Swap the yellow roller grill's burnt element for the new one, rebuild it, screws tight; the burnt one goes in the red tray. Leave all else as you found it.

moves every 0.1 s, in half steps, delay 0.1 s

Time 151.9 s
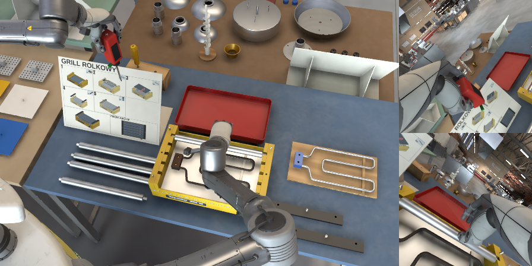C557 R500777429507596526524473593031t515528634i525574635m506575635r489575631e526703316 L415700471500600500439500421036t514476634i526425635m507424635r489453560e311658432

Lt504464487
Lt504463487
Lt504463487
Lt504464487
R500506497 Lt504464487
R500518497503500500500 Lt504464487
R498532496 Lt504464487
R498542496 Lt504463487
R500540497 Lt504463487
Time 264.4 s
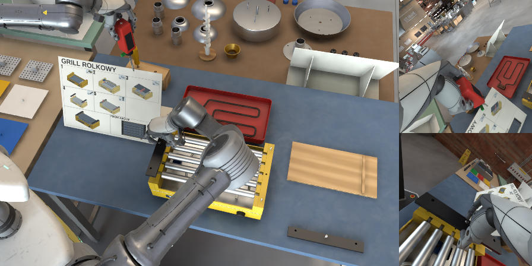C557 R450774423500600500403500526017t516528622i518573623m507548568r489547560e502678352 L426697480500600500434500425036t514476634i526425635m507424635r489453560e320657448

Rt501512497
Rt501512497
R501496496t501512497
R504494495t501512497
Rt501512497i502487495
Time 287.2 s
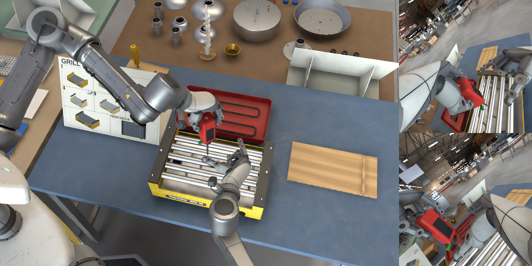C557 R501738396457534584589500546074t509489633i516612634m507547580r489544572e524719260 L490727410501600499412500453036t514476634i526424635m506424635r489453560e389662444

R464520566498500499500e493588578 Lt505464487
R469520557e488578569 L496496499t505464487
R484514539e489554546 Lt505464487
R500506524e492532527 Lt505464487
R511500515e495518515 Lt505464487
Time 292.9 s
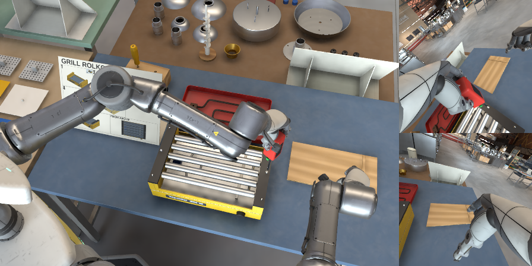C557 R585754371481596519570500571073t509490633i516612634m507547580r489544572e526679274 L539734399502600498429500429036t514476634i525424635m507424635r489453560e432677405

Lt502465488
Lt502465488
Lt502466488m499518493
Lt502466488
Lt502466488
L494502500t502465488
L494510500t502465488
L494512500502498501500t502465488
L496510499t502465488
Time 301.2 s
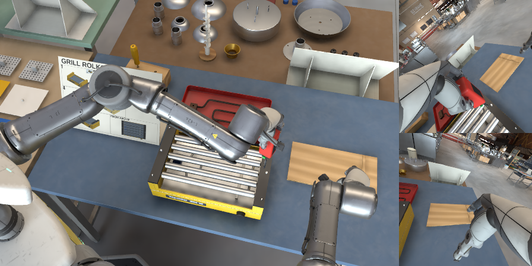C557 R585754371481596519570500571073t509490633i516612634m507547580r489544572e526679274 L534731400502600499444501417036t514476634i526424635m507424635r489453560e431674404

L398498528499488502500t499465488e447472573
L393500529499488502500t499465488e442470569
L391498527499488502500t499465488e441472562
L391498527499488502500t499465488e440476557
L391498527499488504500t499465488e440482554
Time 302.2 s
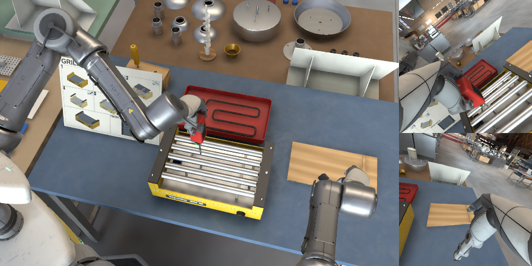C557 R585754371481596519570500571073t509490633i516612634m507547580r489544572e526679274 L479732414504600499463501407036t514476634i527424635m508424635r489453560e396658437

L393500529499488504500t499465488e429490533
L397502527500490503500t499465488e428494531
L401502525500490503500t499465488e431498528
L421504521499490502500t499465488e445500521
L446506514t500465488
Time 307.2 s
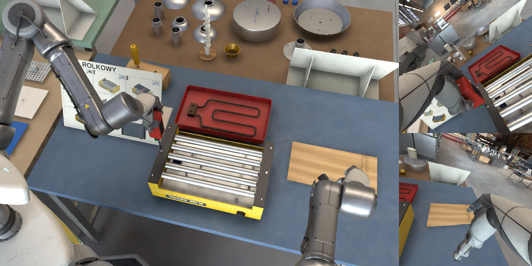C557 R585754371481596519570500571073t509490633i516612634m507547580r489544572e526679275 L448739423502600500474501403036t514476634i526425635m507424635r489453560e373660449

Lt502462487
Lt502462487
Lt502462487
L496510499t502462487
Lt502462487
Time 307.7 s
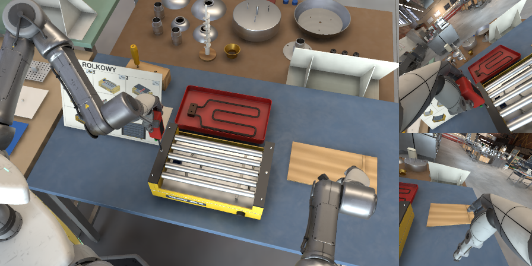C557 R585754371481596519570500571073t509490633i516612634m507547580r489544572e526679275 L448739423502600500474501403036t514476634i526425635m507424635r489453560e373660449

Lt502462487
Lt502462487
Lt502462487
Lt502462487
Lt502462487m499519493
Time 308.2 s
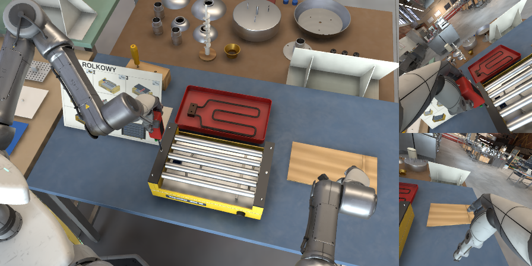C557 R585754371481596519570500571073t509490633i516612634m507547580r489544572e526679275 L448740423502600500474501403036t514476634i526424635m507424635r489453560e373660449

Lt502462487
Lt502462487
L497510500t502462487
Lt502462487
Lt502462487
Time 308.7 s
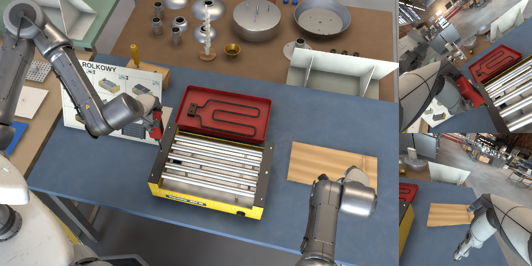C557 R585754371481596519570500571073t509490633i516612634m507547580r489544572e526679275 L448740423502600500476501403036t514476634i525424635m506425635r489453560e373660449

Lt502462487
Lt502462487
Lt502462487
Lt502462487
Lt502462487
Lt502462487
Lt502462487
Lt502462487
Lt502462487
Lt502463487
Lt502463487
Lt501462487
Lt501462487
Lt501462487
Lt501463487
L494508500t501463487
L494504500t501462487i499519495
L496500499500498500500t501462487m499518494
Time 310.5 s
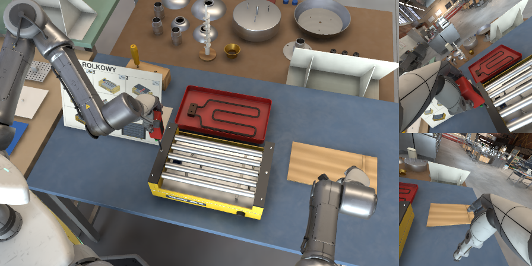C557 R585754371481596519570500571073t509490633i516612634m507547580r489544572e526679275 L448740423502600500476501403036t514476634i525424635m506425635r489453560e373660449

L496500499500490500500t501462487
L496498499500484500500t501463487
L496496499500480500500t501463487m500519493
L498488499500482500500t501463487
L498476499t501463487i498518495
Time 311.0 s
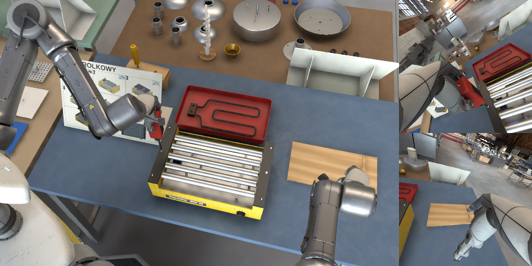C557 R585754371481596519570500571073t509490633i516612634m507547580r489544572e526679275 L447739423502600500489501401036t514476634i526424635m506424635r489453560e376659448

L500464503t501463487e495478490
L506456511t501463487e488476492
L526464528500502500500t501463487e497488495
L550482549500504500500t501463487
L567498566500504500500t501463487
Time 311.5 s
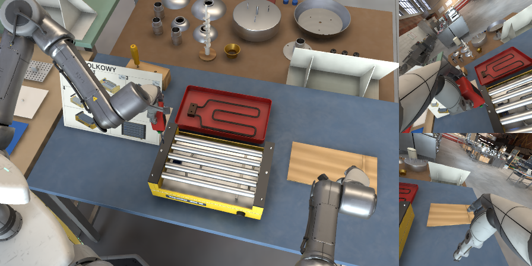C557 R585754371482596519570500571073t509490633i516612634m507547580r489544572e526679274 L452731427502600500490500400036t514476634i526424635m507424635r489453560e375654446

L569508576500506500500t501463487
L565512583501506498500t501463487
L559512588503506497500t501463487e523536507
L550510591503506497500t501463487e518532507
L539512598503506497500t501463487e513534509
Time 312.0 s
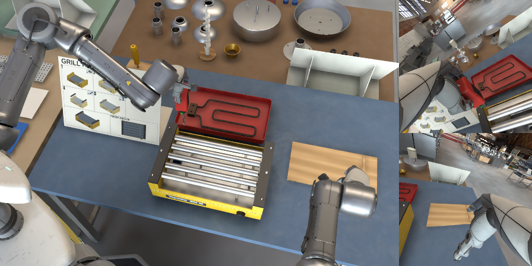C557 R585754371481596519570500571073t509490633i516612634m507547580r489544572e526679274 L470734449500600500485500401036t514476634i526424635m507424635r489453560e381662447

L531514601503506497500t501463487e508534509
L524514606501508496500t501463487e506536511
L512512608500508497500t501463487e499534513
L495514610501508498500t501463487e493532515
L479514606503506497500t501463487
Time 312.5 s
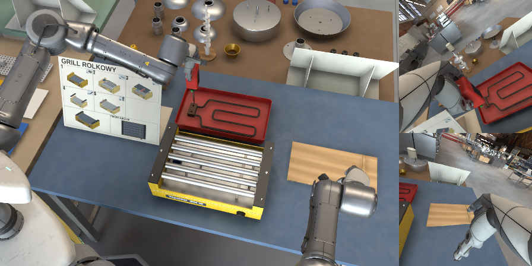C557 R585754371481596519570500571073t509490633i516612634m507547580r489544572e526679274 L477739477500600499479499402036t514476634i526424635m507424635r489453560e382669450

L465514602503506497500t501463487
L453512600503508497500t501463487
L449512599503508497500t501463487
L440512596501506498500t501463487e467522516
L434512588501506498500t501463487e466518515
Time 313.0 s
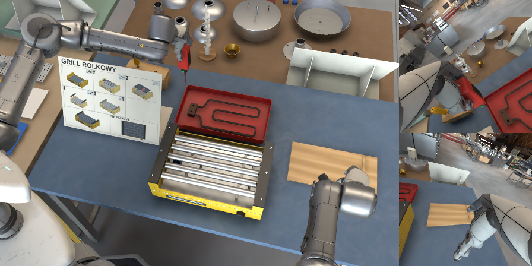C557 R585754371481596519570500571073t509490633i516612634m507547580r489544572e526679274 L467743504501600500473500404036t514476634i526424635m507424635r489453560e373677455

L425512580501506498500t501463487e457518516
L417514574501504498500t501463487e450520515
L413514570501504498500t501463487e448520514
L415514561501504498500t501463487e455516512
L430514547500504500500t501463487e464512505
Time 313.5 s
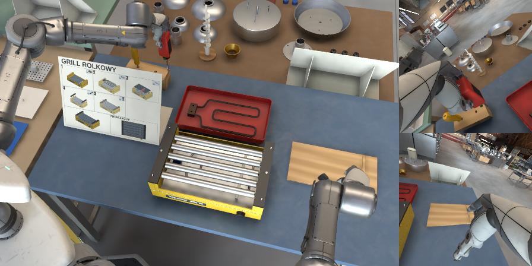C557 R585754371481596519570500571073t509490633i516612634m507547580r489544572e526679274 L447747524501600500468500405036t514476634i526424635m507424635r489453560e359680459

L451508529t501463487
L473504513t501463487
L489498504t501463487
Lt501463487
Lt501463487
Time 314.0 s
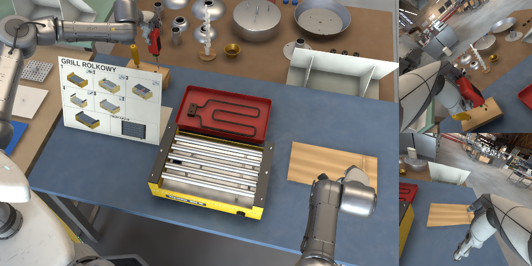C557 R585754371481597519570500571073t509490633i516612634m507547580r489544572e526679274 L438750530501600500467500406036t514476634i526424635m507424635r489453560e352682460

Lt501463487
Lt501463487
Lt501463487
L498496496t501463487
Lt501463487
L500496497t501463487
Lt501463487
Lt501463487
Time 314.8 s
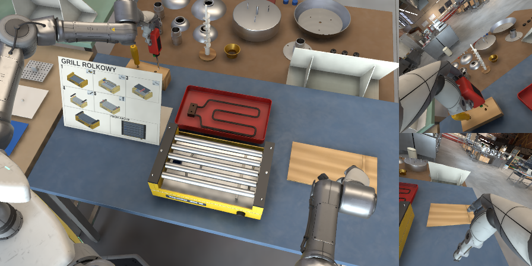C557 R585754371481597519570500571073t509490633i516612634m507547580r489544572e526679274 L438750530501600500467500406036t514476634i526424635m507424635r489453560e352682460

Lt501463487
Lt501463487
Lt501463487m499519492
Lt501463487
Lt501463487
Lt501463487
L489500498501500498500t501463487
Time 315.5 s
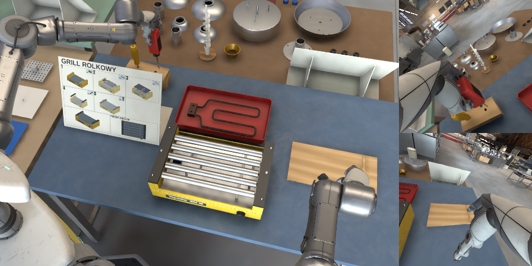C557 R585754371481597519570500571073t509490633i516612634m507547580r489544572e526679274 L439750530501600500467500406036t514476634i526424635m506424635r489453560e352682460

L479504500t501463487
L473508503t501463487
L473510503t501463487
L480514501t501463487
L490516499t501463487
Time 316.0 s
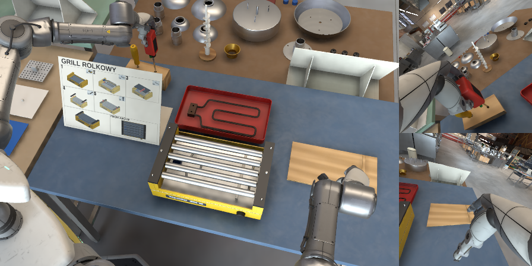C557 R585754371481597519570500571073t509490633i516612634m507547580r489544572e526679274 L434753531502600500467501406036t514476634i526424635m506424635r489453560e348683460

L497520497t501463487
L498524499t501463487
L498534499501500498500t501463487
L497542497t501463487e517524504
L497544497t501463487
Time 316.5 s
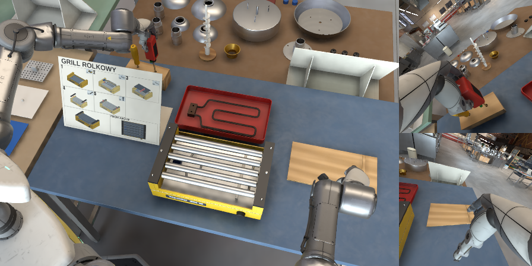C557 R585754371481597519570500571073t509490633i516612634m507547580r489544572e526679274 L433761531502600501467501406036t514476634i526424635m506424635r489453560e348687461

L497538497t501463487
L497528497t501463487i498519494
L497518497t501463487
L500506497t501463487
L500498497t501463487
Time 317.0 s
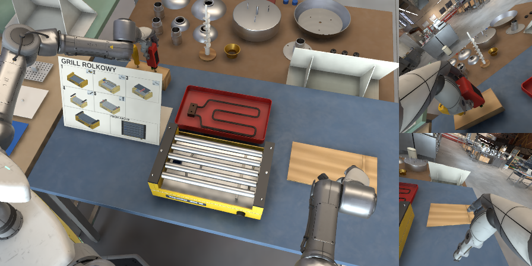C557 R585754371481597518570500571073t509490633i516612634m507547580r489544572e526679274 L433770531502600501467501406036t514476634i526425635m506424635r489453560e349692462

Lt501462487i497518495
L497496497t501462487
L497498497t501469491i498515496m500516494
Lt500488498i500506499m500506498
L497494497t500501500i501500500m500499500
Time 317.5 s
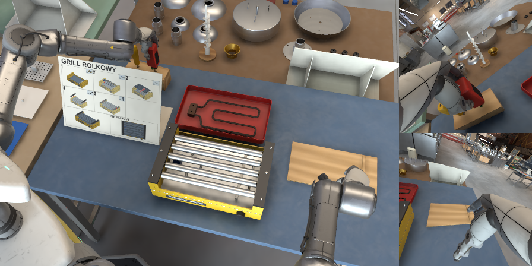C557 R585754371481597519570500571073t509490633i516612634m507547580r489544572e526679274 L433770531502600501467502406036t514477634i526424635m507424635r489453560e349692462

Li500499500
L498494499i500499500m500499500
L498494499t500500499i500499500
L497494497t500501500i500498500m500498500
L497494497t499505500i500494500m500494500r500501503
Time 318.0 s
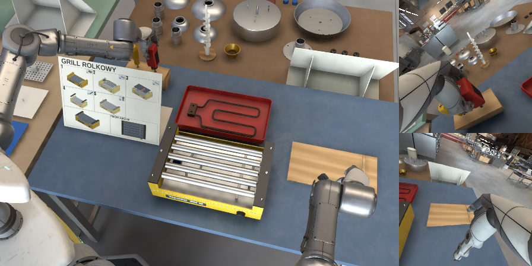C557 R585754371481597519570500571073t509490633i516612634m507547580r489544572e526679274 L433769531502600501467502406041t514479634i526422636m506422635r489453560e349692462

Lt499507500i500491500m500490500r500501505
L498496499t499509500i500489500m500489500r500501506
L498494499t499509500i499489500m500490500r500501506
L498484499t499507500m500493500r500502505
L497472497r500502504
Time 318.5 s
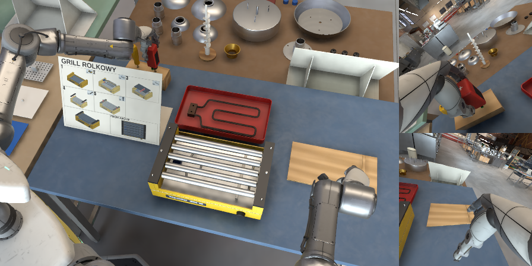C557 R585754371481597519570500571073t509490633i516612634m507547580r489544572e526679274 L433768531502600501467501406066t512490634i526408636m507408635r489455568e349691462

L497450497
L494428498e502460494
L486412488
L477408475
L466416465
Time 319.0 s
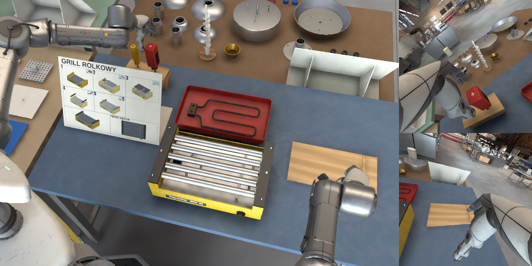C557 R585754371481596519570500571073t509490633i516612634m507547580r489544572e526679274 L432751529502600501467502406071t511493634i525406636m507405635r489456571e346683460

L460432460
L468452467
L480470477
L491486489
hold
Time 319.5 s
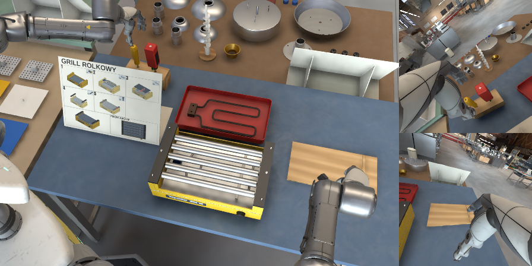C557 R585754371481596519570500571073t509490633i516612634m507547580r489544572e526679274 L425738522503600501467502406071t511493634i525406636m507405635r489456571e335674458

hold
hold
hold
hold
hold
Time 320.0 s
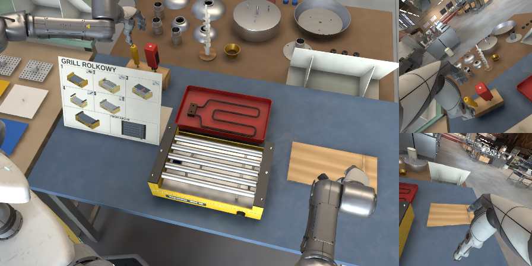C557 R585754371481597519570500571073t509490633i516612634m507547580r489544572e526679274 L425738522502600501467502406071t511493634i525406636m507405635r489456571e334674457

hold
hold
hold
hold
hold
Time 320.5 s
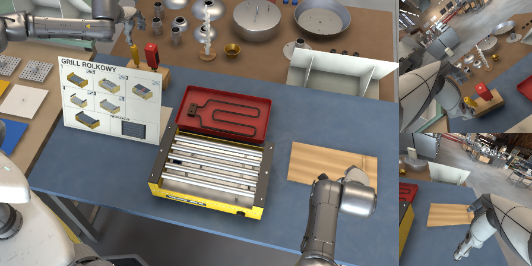C557 R585754371481597519570500571073t509490633i516612634m507547580r489544572e526679274 L425738522502600501467502406071t511493634i525406636m507405635r489456571e334674457

done
